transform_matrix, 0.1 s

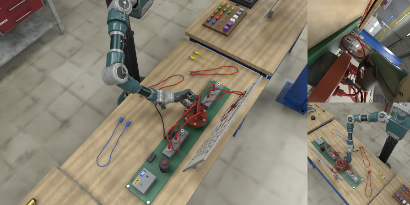R 565 -263 924, 99 -15 -5, 15 99 -1, 0, tips 16 38 106, 19 54 108, 7 45 63, -10 43 56, -22 42 51. Base. Camera 781 -1017 2181, -30 44 -85, 87 49 -5
matrix: -0.051 0.148 0.988 0.565 0.000 0.989 -0.148 -0.263 -0.999 -0.007 -0.051 0.924; gripper: 0.000; thumb: 0.016 0.038 0.106; index: 0.019 0.054 0.108; middle: 0.007 0.045 0.063; ring: -0.010 0.043 0.056; little: -0.022 0.042 0.051
base: 0.000 0.000 0.000

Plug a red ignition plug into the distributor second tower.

matrix: -0.050 0.148 0.988 0.564 -0.002 0.989 -0.148 -0.263 -0.999 -0.010 -0.050 0.923; thumb: 0.019 0.044 0.102; index: 0.020 0.049 0.103; middle: 0.007 0.044 0.068; ring: -0.010 0.042 0.060; little: -0.021 0.041 0.054
